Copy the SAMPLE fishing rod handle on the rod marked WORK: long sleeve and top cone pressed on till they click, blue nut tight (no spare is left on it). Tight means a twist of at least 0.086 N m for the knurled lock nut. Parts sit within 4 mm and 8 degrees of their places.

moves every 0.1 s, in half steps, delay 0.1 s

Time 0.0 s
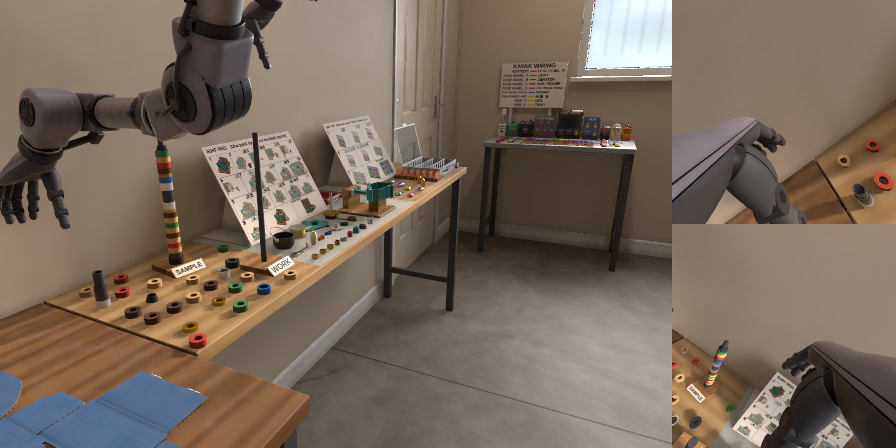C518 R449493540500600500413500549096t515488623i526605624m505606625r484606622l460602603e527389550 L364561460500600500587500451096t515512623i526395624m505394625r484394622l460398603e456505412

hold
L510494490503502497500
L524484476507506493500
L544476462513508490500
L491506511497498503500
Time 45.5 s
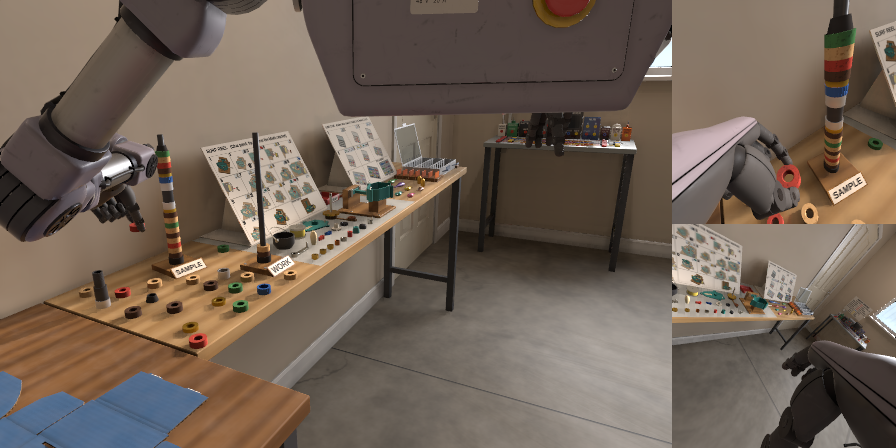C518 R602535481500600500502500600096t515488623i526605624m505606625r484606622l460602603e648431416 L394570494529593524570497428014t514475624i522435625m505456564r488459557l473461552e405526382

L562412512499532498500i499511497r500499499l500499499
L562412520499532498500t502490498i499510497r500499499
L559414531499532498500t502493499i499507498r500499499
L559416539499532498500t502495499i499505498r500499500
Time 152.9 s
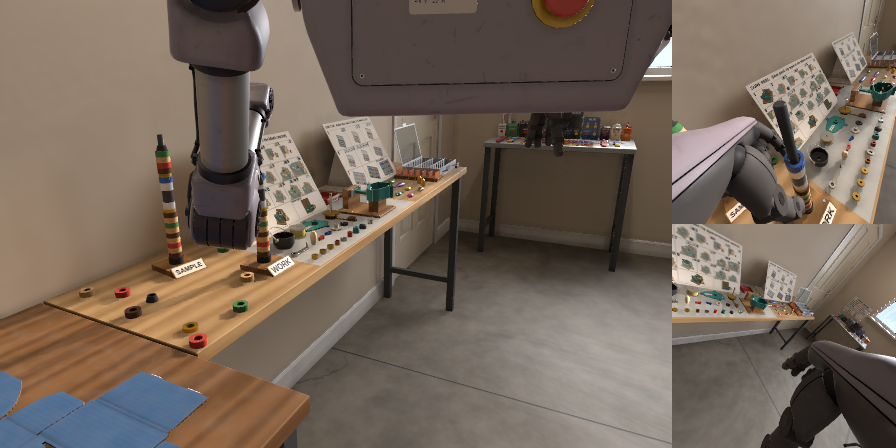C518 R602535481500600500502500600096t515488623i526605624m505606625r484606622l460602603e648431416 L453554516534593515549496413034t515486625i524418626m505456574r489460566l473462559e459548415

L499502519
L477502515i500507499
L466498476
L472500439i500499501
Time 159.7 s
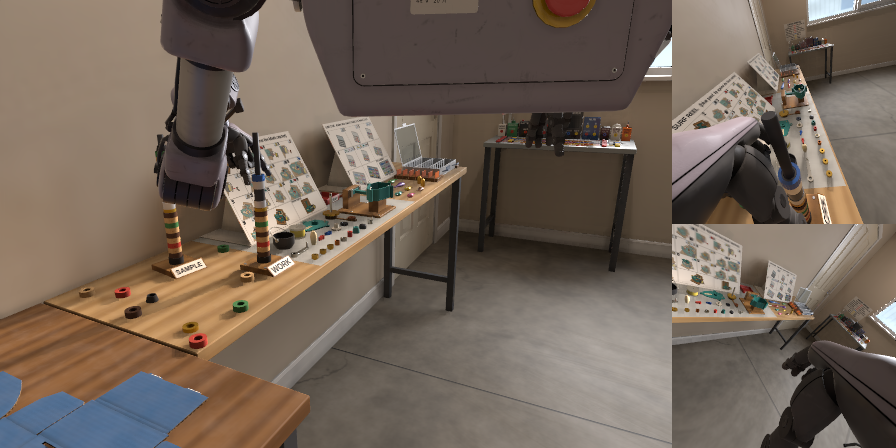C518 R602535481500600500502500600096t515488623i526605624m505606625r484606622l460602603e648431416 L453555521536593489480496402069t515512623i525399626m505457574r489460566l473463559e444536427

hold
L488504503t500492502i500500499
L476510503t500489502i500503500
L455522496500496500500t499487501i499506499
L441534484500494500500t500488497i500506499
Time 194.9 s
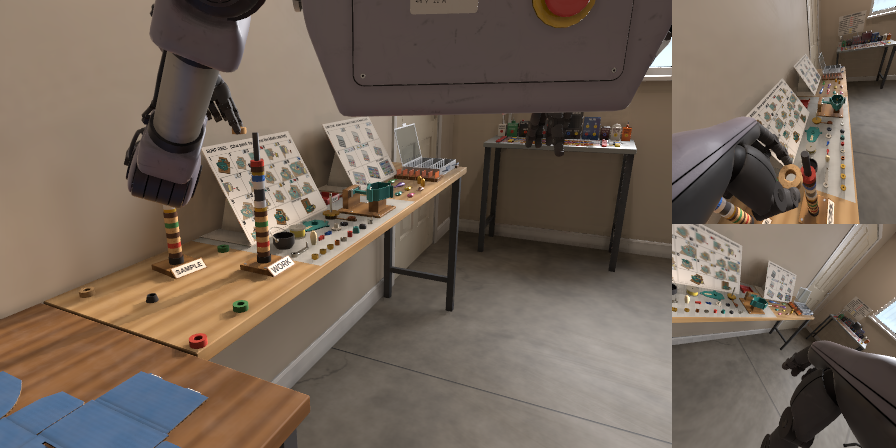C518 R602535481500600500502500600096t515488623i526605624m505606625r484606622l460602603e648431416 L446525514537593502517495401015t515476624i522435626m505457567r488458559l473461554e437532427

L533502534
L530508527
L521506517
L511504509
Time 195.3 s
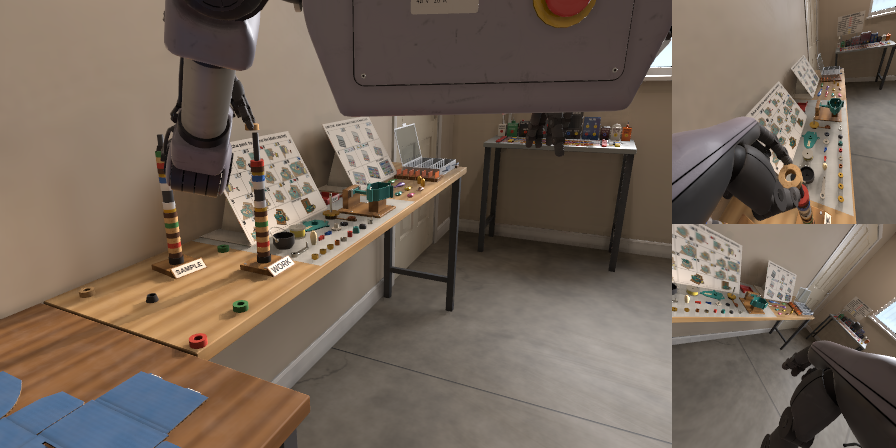C518 R602535481500600500502500600096t515488623i526605624m505606625r484606622l460602603e648431416 L452525520537593502516495401015t515475624i522434626m505457567r488458559l473461554e447532433

hold
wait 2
L498502501
L498506501
L498510501
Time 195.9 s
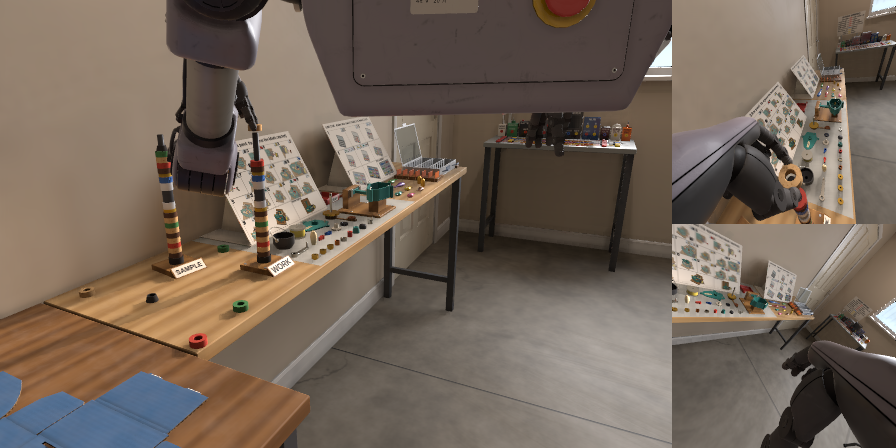C518 R602535481500600500502500600096t515488623i526605624m505606625r484606622l460602603e648431416 L453526521537593502517496401015t515475624i522434626m505457567r488458559l473461554e447532433

L500514500
L500526500
L500540500
L500554500
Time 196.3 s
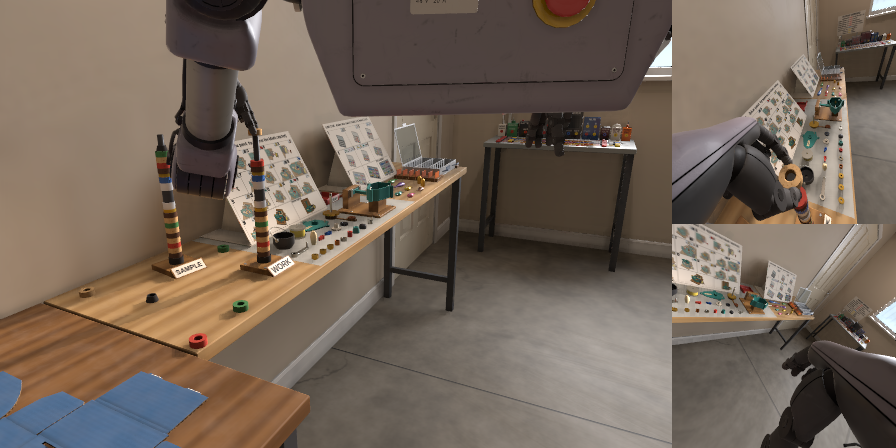C518 R602535481500600500502500600096t515488623i526605624m505606625r484606622l460602603e648431416 L452530521537593502516496401015t515475624i522434626m505457567r488458559l473461554e448534431

L500560500
L500550500
L500534500
L500516500
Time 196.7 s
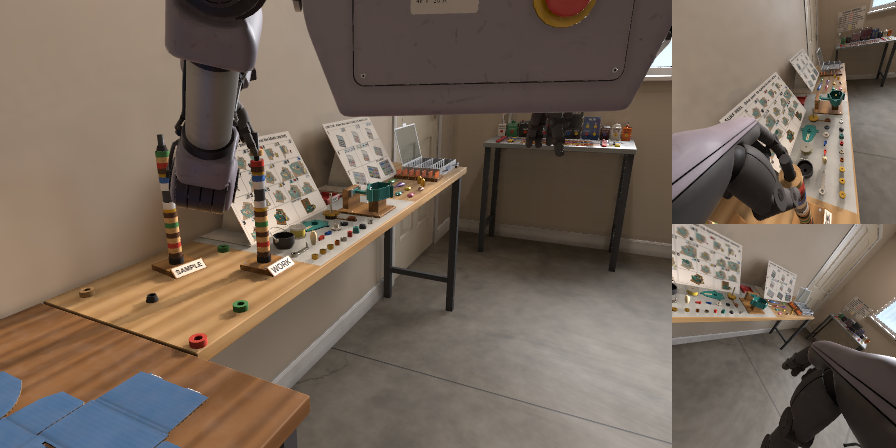C518 R602535481500600500502500600096t515488623i526605624m505606625r484606622l460602603e648431416 L452541521537593502516495401015t515475624i522434626m505457567r488458559l473461554e448538426

hold
hold
Lt500496499i500504499
L496500499t500499500i500501500
L487504499t500501500i500499500
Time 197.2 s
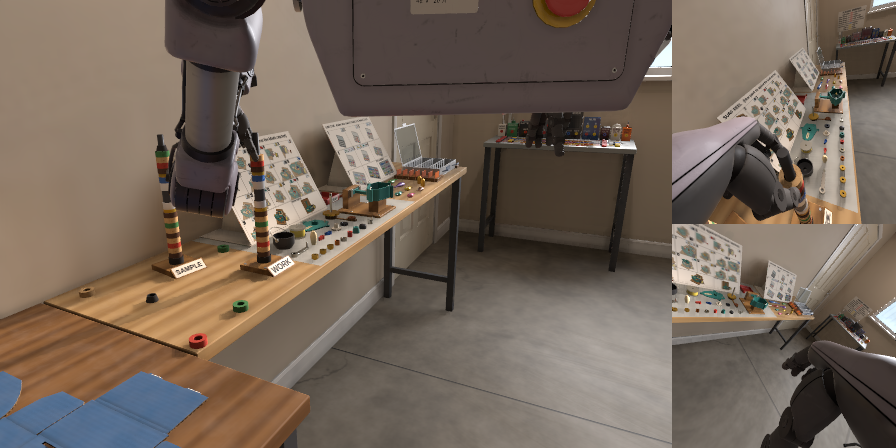C518 R602535481500600500502500600096t515488623i526605624m505606625r484606622l460602603e648431416 L452542521537593502516496401015t515476624i522434626m505457567r488458559l473461554e448538426

L476510496
L463522486t500501500i500499500
L455534473t500502500i500496500m500500501r500500501l500500501
L460550455t500506500i501493500m500500504r500501504l500501503
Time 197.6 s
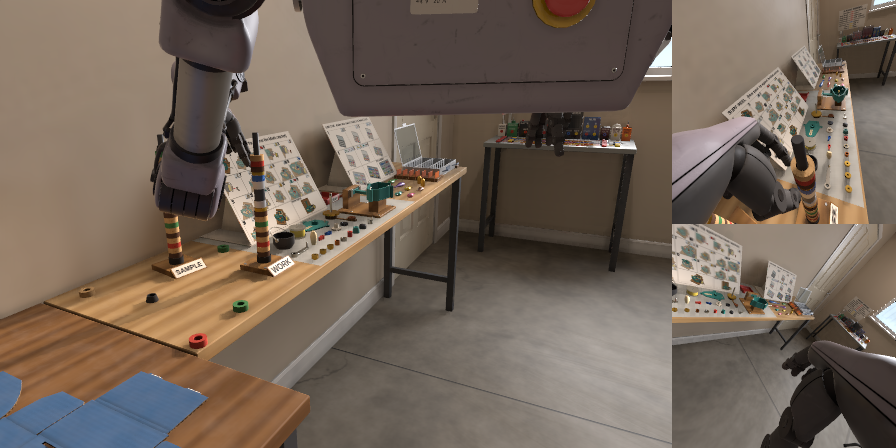C518 R602535481500600500502500600096t515488623i526605624m505606625r484606622l460602603e648431416 L445547518537593502516495401017t515477624i522432626m505457567r488458560l473461554e441539421

L472564439t500509500i501490500m500500505r500501505l500501504
L490570428t500511500i501489500m500500505r500501505l500501504
L499570423
L507568421t500504500m500500502l500500502
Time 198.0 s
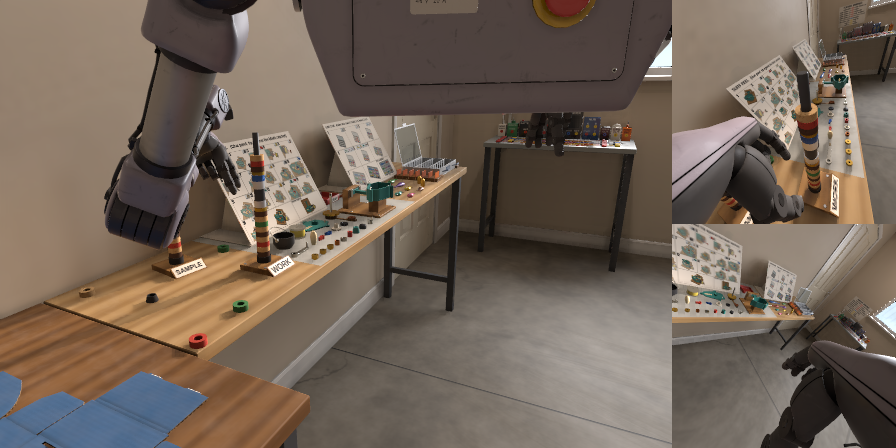C518 R602535481500600500502500600096t515488623i526605624m505606625r484606622l460602603e648431416 L442561503537593502517496401034t515487624i523420626m505457573r489460565l473463558e432544401

L510568420
L513568421
L513568423
L513570421
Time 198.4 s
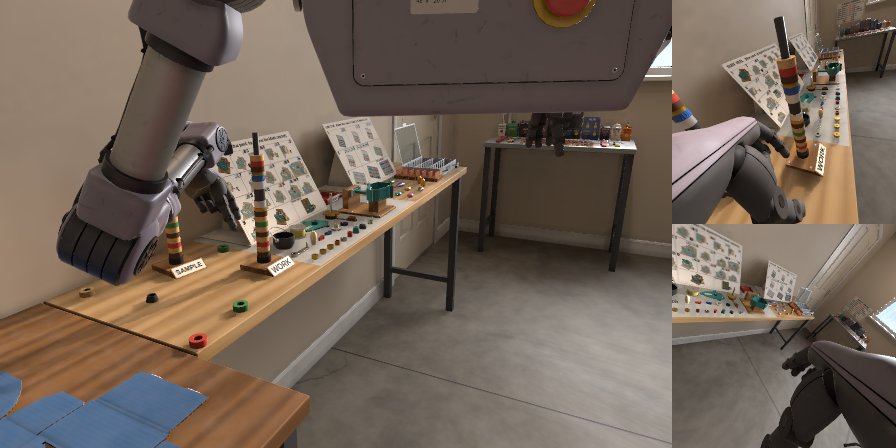C518 R602535481500600500502500600096t515488623i526605624m505606625r484606622l460602603e648431416 L444576486537593502517496401036t515489624i524419626m505457574r489460566l473462559e429546380

L513568423
L514566425
L512560434
L509554443
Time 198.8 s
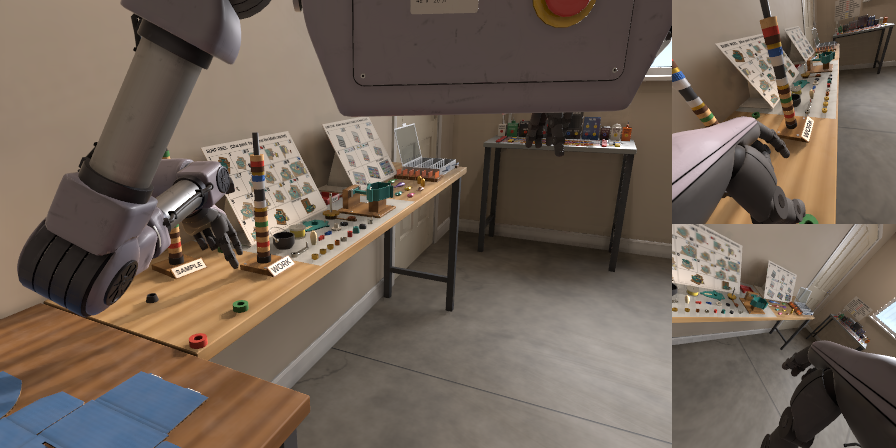C518 R602535481500600500502500600096t515488623i526605624m505606625r484606622l460602603e648431416 L447590470537593502517496401036t515489624i524419626m505457574r489460566l473462560e431546363

L506546457
L504536472
L503528482
L502520493
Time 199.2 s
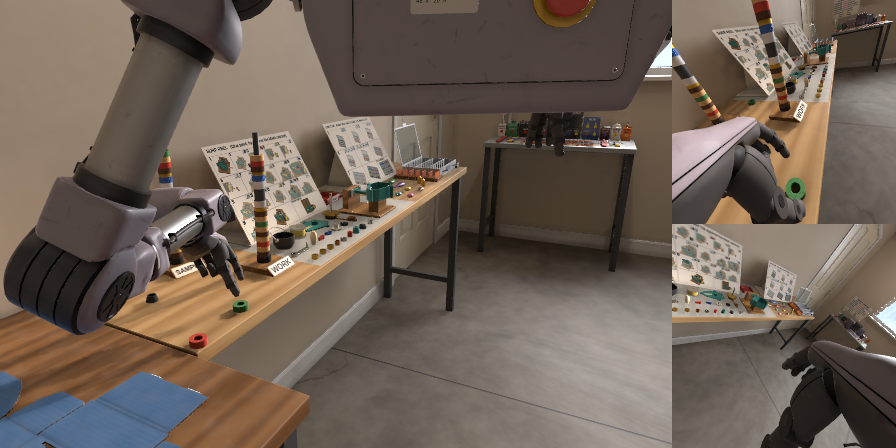C518 R602535481500600500502500600096t515488623i526605624m505606625r484606622l460602603e648431416 L448598464537593502517496401036t515489624i524419626m505457574r489460566l473462560e434546357

L501518498
L500512500
L500506500
hold
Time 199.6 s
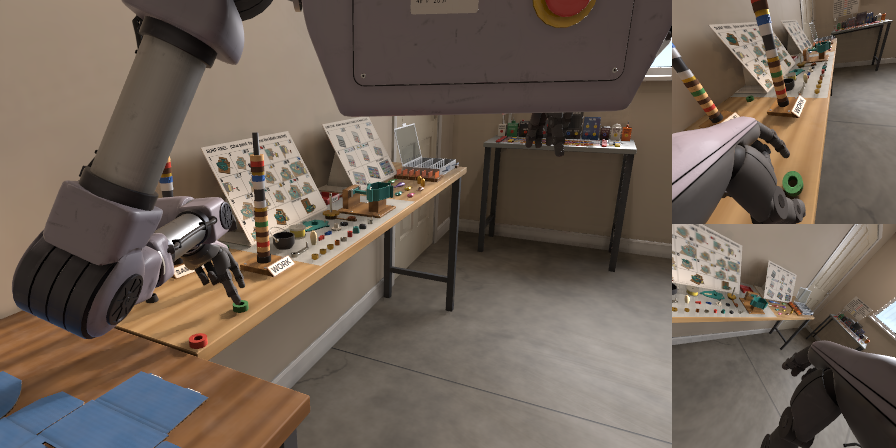C518 R602535481500600500502500600096t515488623i526605624m505606625r484606622l460602603e648431416 L448601463537593502517496401036t515489624i524419626m505457574r489460566l473462560e435547357

hold
L499512502t500497500i500502500
L499522502t500493500i499505500
L499528504t500490500i499508500
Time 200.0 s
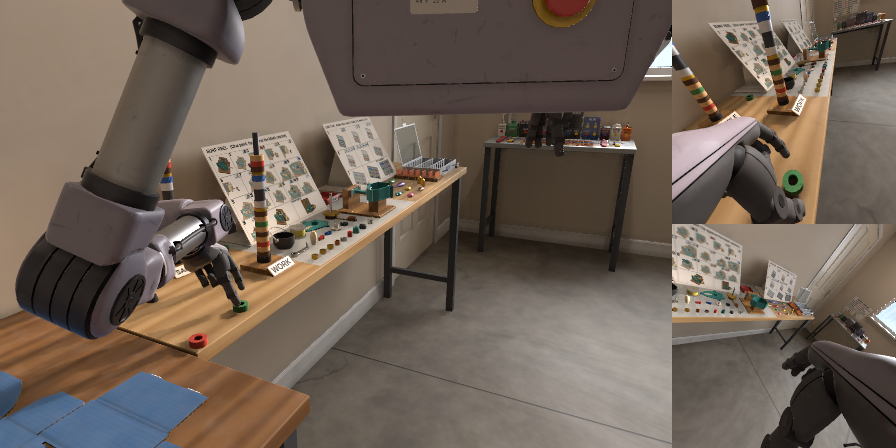C518 R602535481500600500502500600096t515488623i526605624m505606625r484606622l460602603e648431416 L448603464537593502517496401032t515486624i523421626m505457574r489460566l473462560e436547357

L499530502t500489500i499510500
L499524502t500490500
L500516500t500498500i499505499
Lt500502500i500502500
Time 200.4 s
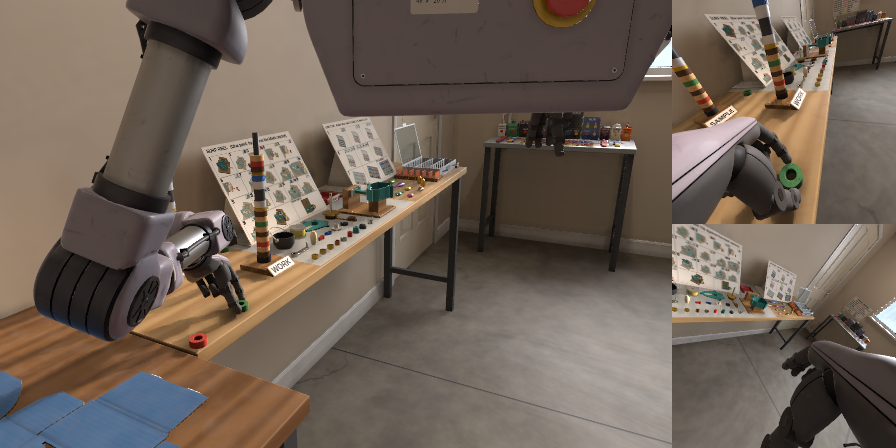C518 R602535481500600500502500600096t515488623i526605624m505606625r484606622l460602603e648431416 L448608464537593502516496401016t515475624i522431626m505457574r489460566l473462560e439549358

Lt500500501i500503500
Lt500501500i500500501
Lt500495499i500505499m500500499l500500499
Lt500490498i499510497m500500497r500500497l500500497
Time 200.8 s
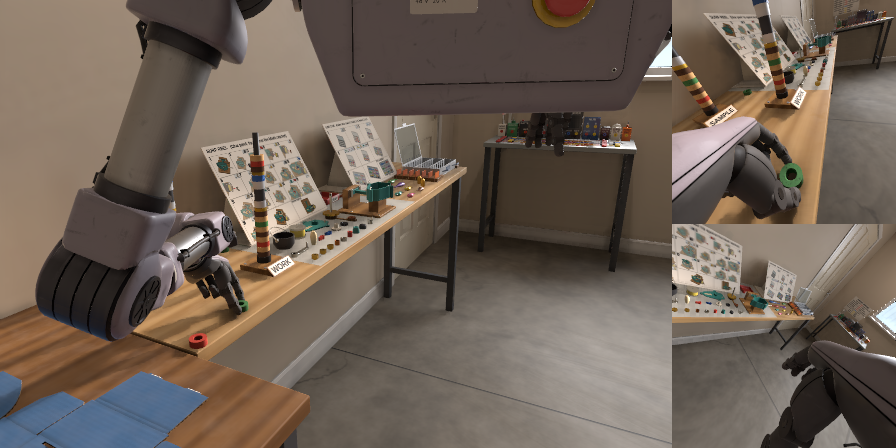C518 R602535481500600500502500600096t515488623i526605624m505606625r484606622l460602603e648431416 L448608464537593502517496401016t515475624i522432626m505457574r489460566l473462559e439549359

L500492500t500488497i499512496
L501478502i499510497m500500497r500500497
L500454506t502490498i500508498m500500497r500500497l500500498
L501434510t503495499i500504499m500500497l500500498
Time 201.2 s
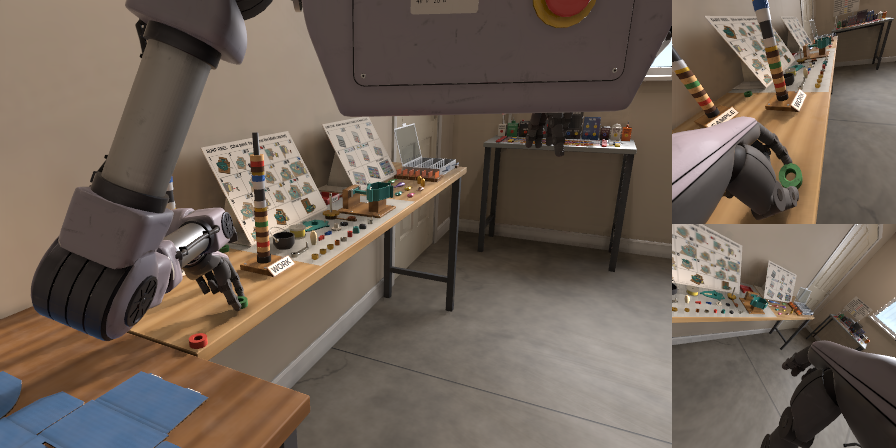C518 R602535481500600500502500600096t515488623i526605624m505606625r484606622l460602603e648431416 L448603465537593502517496401013t514474624i522434625m505457570r489460562l473462556e436548358

L501412516t503496499m500500497r500500497l500500498
L503396524t502494499m500500497r500499498l500499498
L502392529t501493499i500507499r500499498
L502394530t500492498i499508498m500499497r500499498l500499498
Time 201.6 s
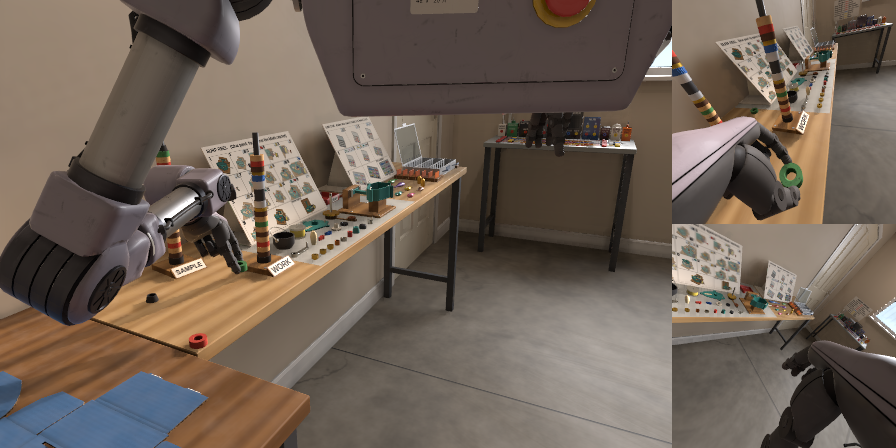C518 R602535481500600500502500600096t515488623i526605624m505606625r484606622l460602603e648431416 L448583469537593502517496402014t515474624i522433625m505457566r488459559l473462554e427544362

L504390534t501491498i499509498r500499498l500499498
L502390537t501490498i499510497m500499498r500499498
L503392541t502489498i499511497m500499498
L504394543r500499499l500499499
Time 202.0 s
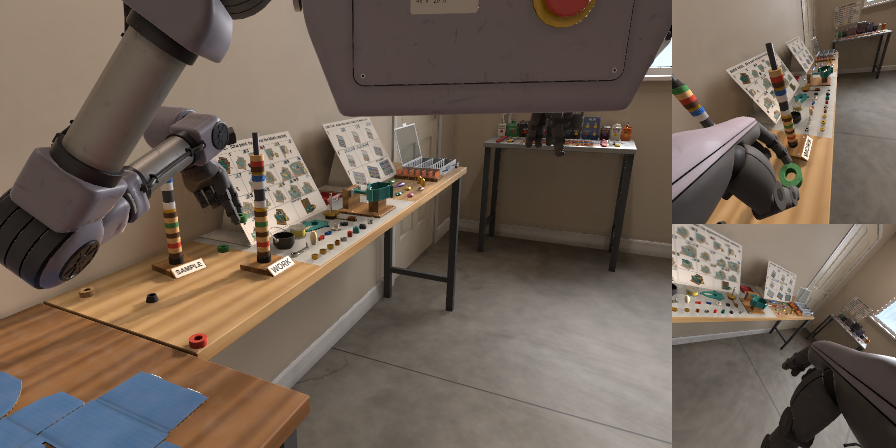C518 R602535481500600500502500600096t515488623i526605624m505606625r484606622l460602603e648431416 L449559477537593502517496402014t515474624i522434625m505455564r488458557l472461552e417538374

L504398545
L503398547t502491498i499509498
L504400557t502492498i499508498
L505408567t502496499i500504499m500501501
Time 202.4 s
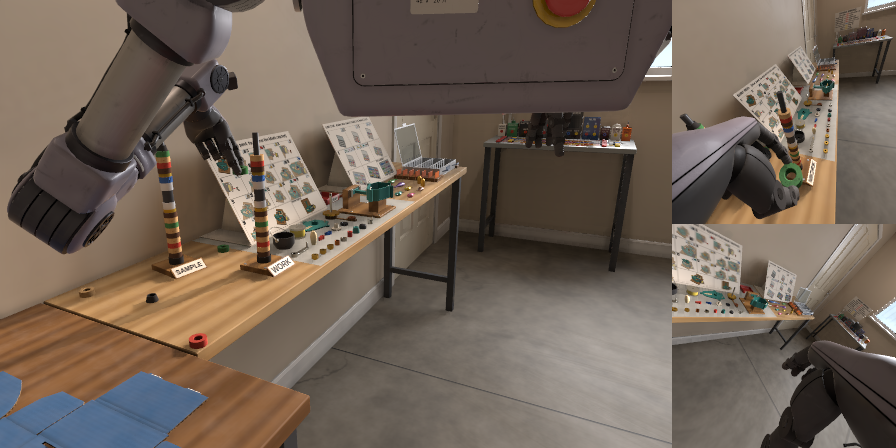C518 R602535481500600500502500600096t515488623i526605624m505606625r484606622l460602603e648431416 L449537487537593502517496402014t515474624i522433626m505455563r488457556l472460551e418536394

L509426583m500501502r500501502l500501502
L508446593t501495499i499506499m500501503
L510468595i499506499r500501502
L509486589t501493499i499507498
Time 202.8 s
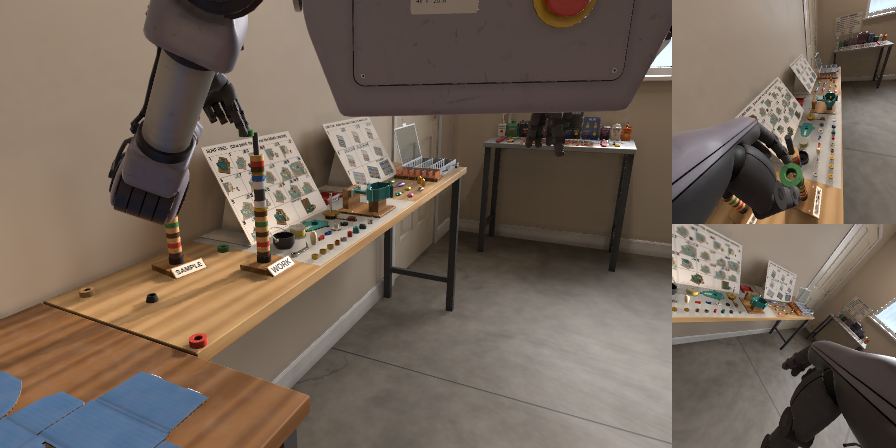C518 R602535481500600500502500600096t515488623i526605624m505606625r484606622l460602603e648431416 L451525506538593502516495401014t515474624i522433626m505456565r488458558l472461553e437536422

L507500575t501492499i499508498
L505508561m500500499r500500499l500500499
L503508539t501490498i499509498m500499498r500499498l500499499
L502508522t502491498l500499498
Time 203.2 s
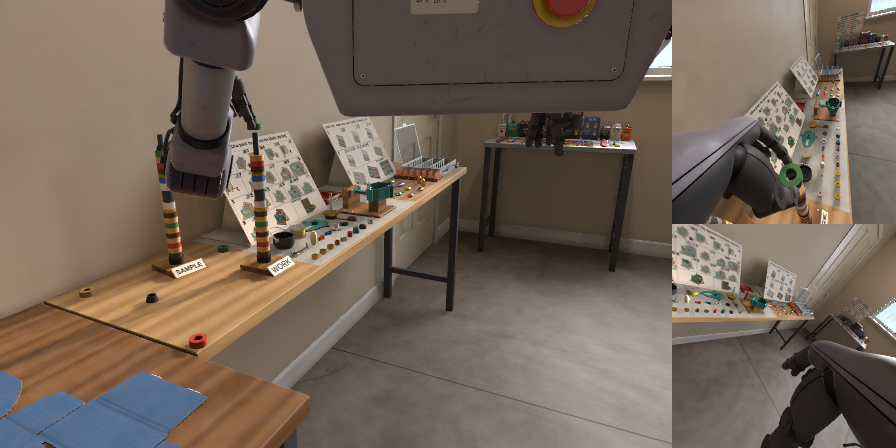C518 R602535481500600500502500600096t515488623i526605624m505606625r484606622l460602603e648431416 L453525519538593501516495401014t515474624i522434626m505456565r488458557l472461552e446532433

L501506510t502494499i500506499l500500499
Lt502495499i500504499m500501501r500501502l500501501
L498500501t501496499m500501503r500501503l500501502
Lt501497499i500504499m500501504r500501503l500501503
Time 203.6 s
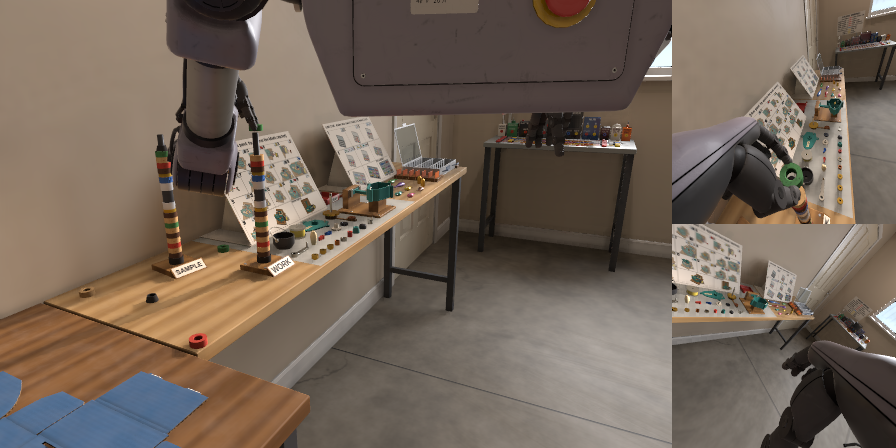C518 R602535481500600500502500600096t515488623i526605624m505606625r484606622l460602603e648431416 L453525520537593502516495401015t516474624i522433626m505456565r488458558l473461552e448532433

Li500503499m500500504r500501503l500501503
Lm500500503r500501503
L500502500t500495499i499505499
L498504499r500500501
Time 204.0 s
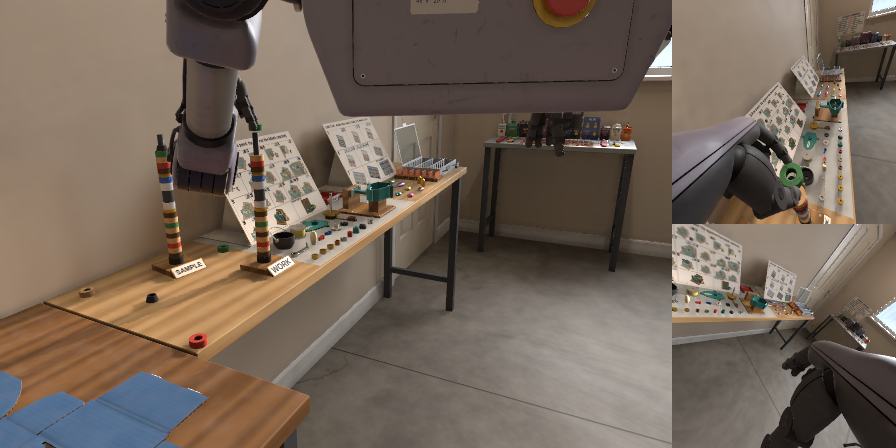C518 R602535481500600500502500600096t515488623i526605624m505606625r484606622l460602603e648431416 L453525521537593502517496401015t516474624i522433626m505456569r489459562l473462555e447532433

L498506499t500494499i499506499m500500499r500500499
L498510499l500500499
L500516500t501495499m500500498
L500526500m500500499
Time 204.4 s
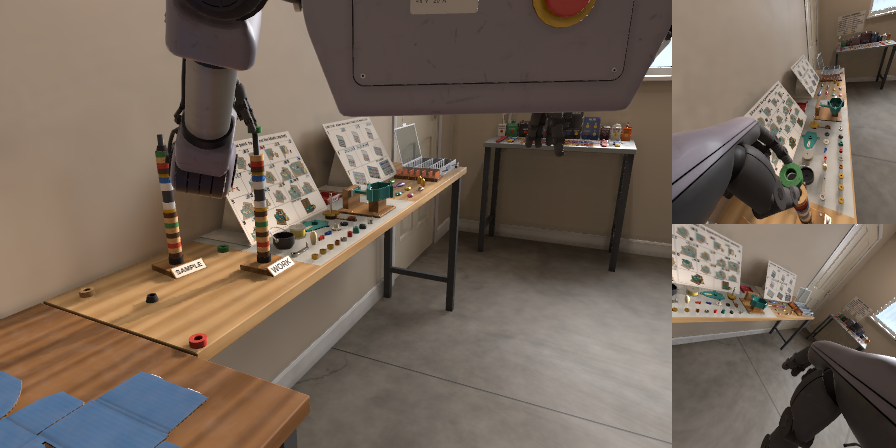C518 R602535481500600500502500600096t515488623i526605624m505606625r484606622l460602603e648431416 L452528520537593502517496401014t515474624i522433626m505456568r489459561l473462555e447533432

L500538500
L500548500
L500546500
L500536500
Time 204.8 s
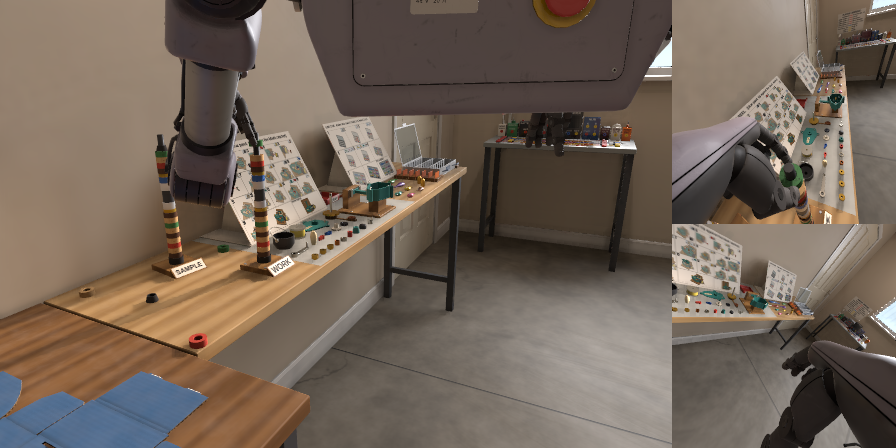C518 R602535481500600500502500600096t515488623i526605624m505606625r484606622l460602603e648431416 L452537520537593502516495401014t515474624i522433626m505456568r489459561l473462554e448536428

L500520500
hold
hold
hold
Lt501496500i499504499
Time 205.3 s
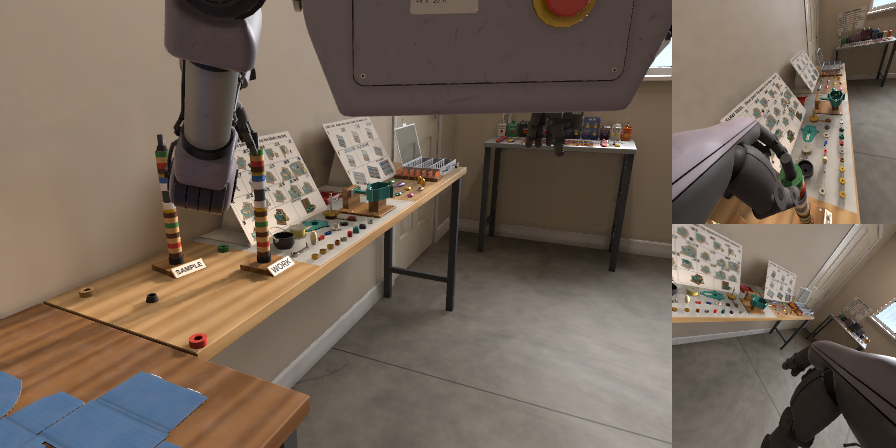C518 R602535481500600500502500600096t515488623i526605624m505606625r484606622l460602603e648431416 L452539520537593502517496401015t515474624i522433626m505456568r489459561l473462554e448537427

L496500499t501499500i500501500
L487504498t500501500i500499500
L474510497
L451522489t499501500i500499500
L436536481t500503500i501496500m500500502r500500502l500500502
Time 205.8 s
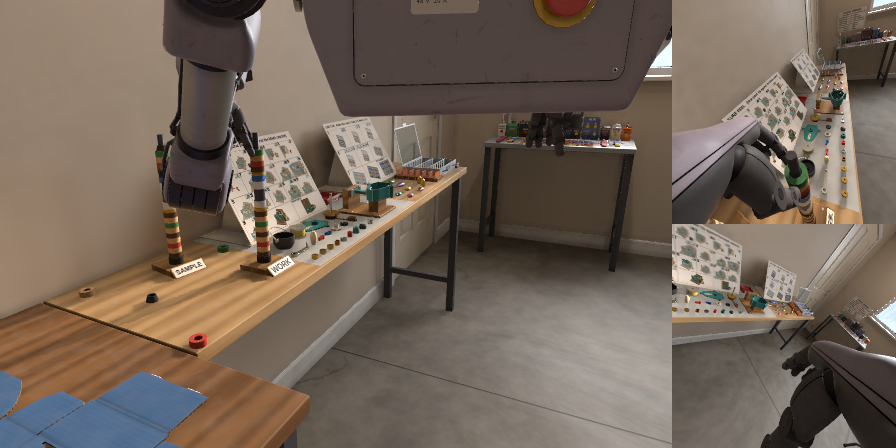C518 R602535481500600500502500600096t515488623i526605624m505606625r484606622l460602603e648431416 L448541520537593502516496401016t515475624i522432626m505456568r489459561l473462554e442537424

L428552466t500507500i501493500m500500504r500501503l500500503
L425564455t500509500i501492500m500500505r500501504l500501504
L429568448t500506500m500500504
L434570444r500500502l500500502
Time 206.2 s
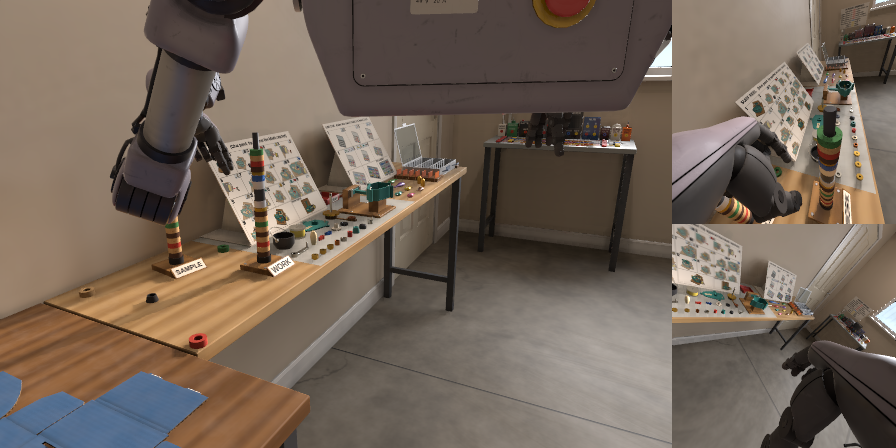C518 R602535481500600500502500600096t515488623i526605624m505606625r484606622l460602603e648431416 L433552512537593502516495401027t515482624i523425626m505456572r489460564l473462558e426537409

L442570442
L445574437m500500501
L444576435
L445574437
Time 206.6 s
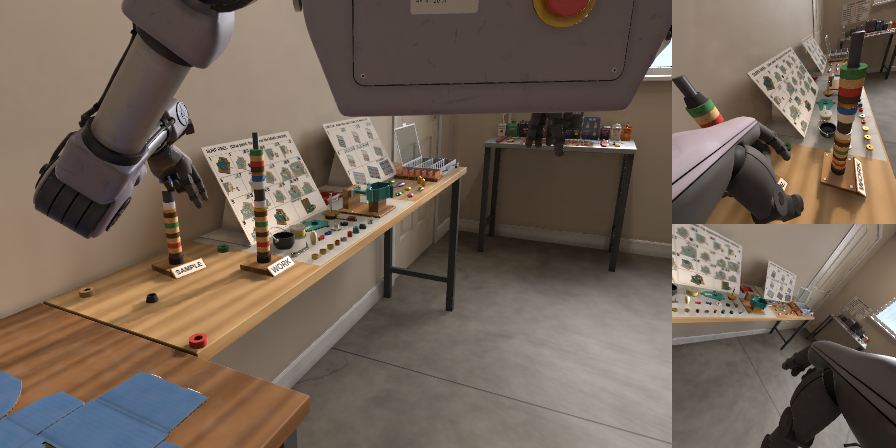C518 R602535481500600500502500600096t515488623i526605624m505606625r484606622l460602603e648431416 L420568499537593502516495401029t515484624i523423626m505456574r489460566l473462559e413533391

L445572439
L448572440
L450572441
L453568445
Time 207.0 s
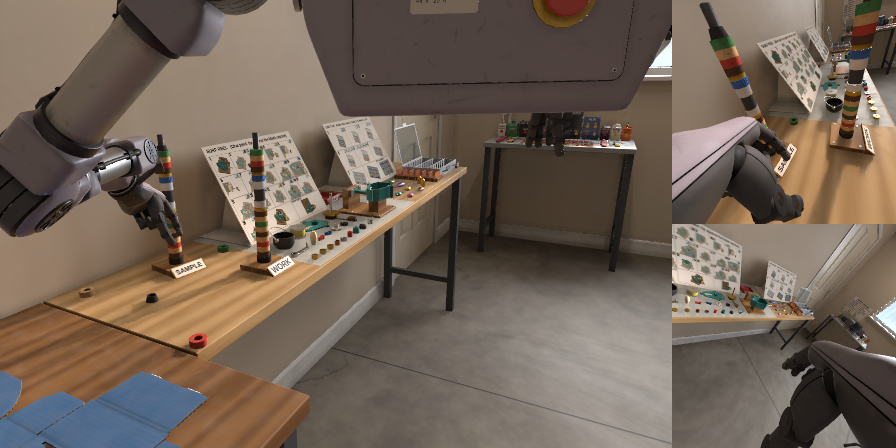C518 R602535481500600500502500600096t515488623i526605624m505606625r484606622l460602603e648431416 L408584486537593502516496401029t515484624i523423626m505456574r489460566l473462559e406527380

L460560453
L467550464
L479540477
L487532485
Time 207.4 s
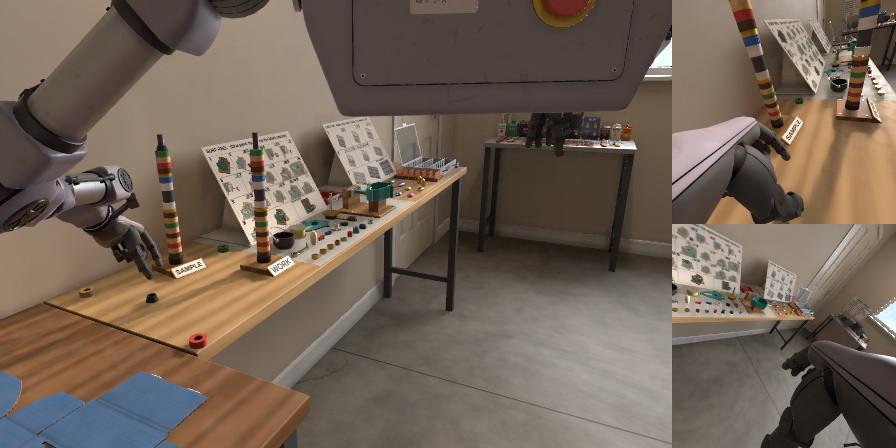C518 R602535481500600500502500600096t515488623i526605624m505606625r484606622l460602603e648431416 L400596477537593502517496401029t515484624i523423626m505456574r489460566l473462559e405526376

L496522493
L499516498
L500510500
L500508500
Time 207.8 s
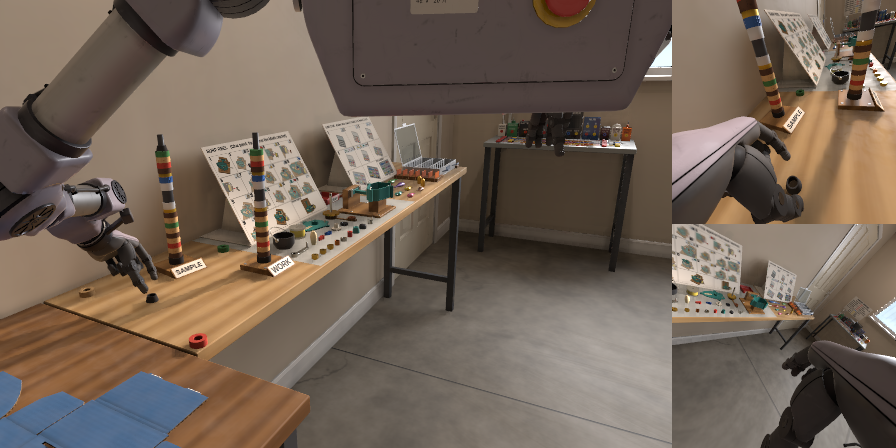C518 R602535481500600500502500600096t515488623i526605624m505606625r484606622l460602603e648431416 L399600476537593502517496401029t515484624i523423626m505456574r489460566l473462559e407528377

hold
hold
hold
L499510502t500496500i500505500
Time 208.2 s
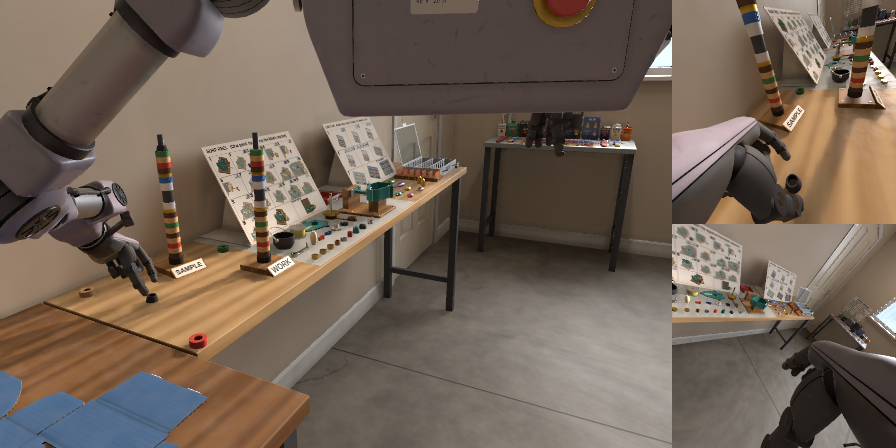C518 R602535481500600500502500600096t515488623i526605624m505606625r484606622l460602603e648431416 L399601476537593502517496401029t515484624i523423626m505456574r489460566l473462559e407529377

L499520502t500493500i499509500
L499528504t500490500i499511500
L499530502t500489500
L500524500t500491500i499507499
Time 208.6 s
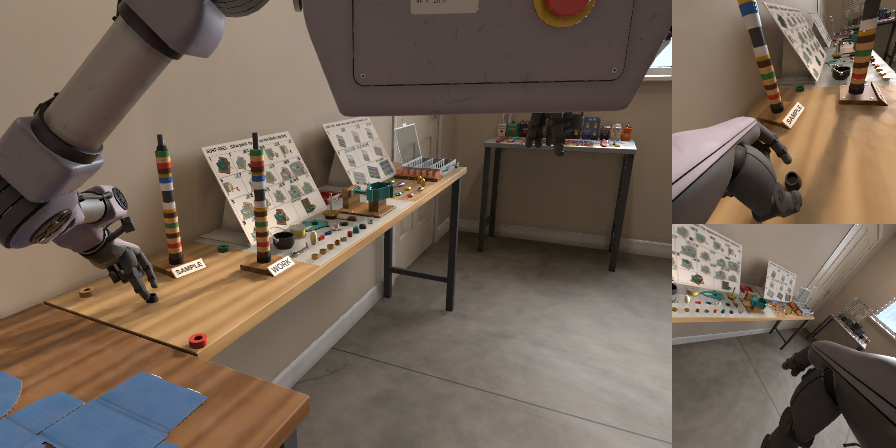C518 R602535481500600500502500600096t515488623i526605624m505606625r484606622l460602603e648431416 L399606476537593502517496401017t515476624i522433626m505456574r489460566l473462559e411532380

L500514500t500498499i499506498
Lt500496498i499510497m500500497r500499498l500500498
L500504500500500500500t500499500i500501500m500501500r500500501l500501500
Lt500494499i500503500m500500499r500500499l500500499
